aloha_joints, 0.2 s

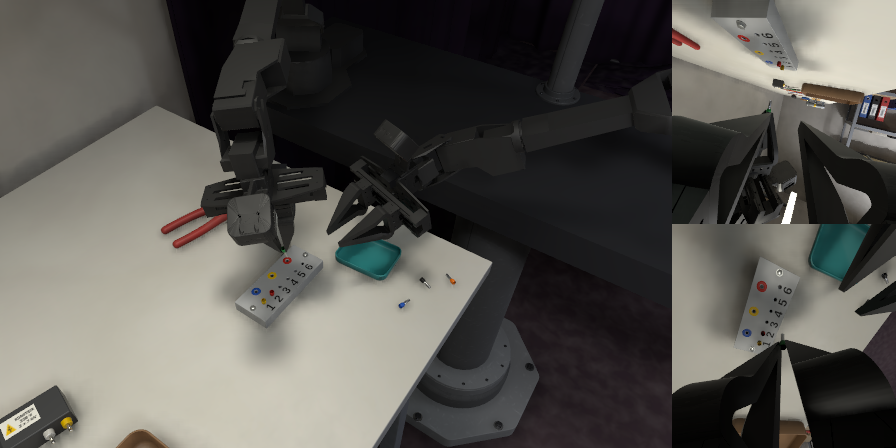R joints 32 38 60 10 77 -8, 505 -153 911, -2 18 -98, -61 78 15, 5. L joints 69 54 63 -95 47 111, 436 -108 903, 91 -33 -25, 35 93 4, 27. Camera 846 181 1433, -57 -41 -71, -58 82 -1
[1.213, 0.936, 1.104, -1.650, 0.826, 1.937, 0.42, 0.558, 0.672, 1.054, 0.168, 1.340, -0.132, 0.08]

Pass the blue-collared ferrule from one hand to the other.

[1.201, 0.864, 1.182, -1.483, 0.775, 1.822, 0.42, 0.584, 0.650, 1.164, 0.077, 1.195, -0.058, 0.00]
